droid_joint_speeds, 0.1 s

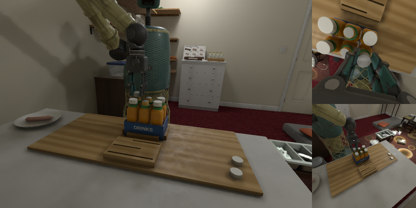R joints 135 20 40 111 -53 -53 76, 675 -54 198, 0 0 -100, -30 -95 0, 31. Torso joints 559. Camera 1374 -22 373, -95 7 -32, 7 100 3

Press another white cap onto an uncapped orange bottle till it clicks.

[-0.09, 0.01, 0.01, 0.02, -0.11, 0.05, 0.07, 1.00, -0.004]
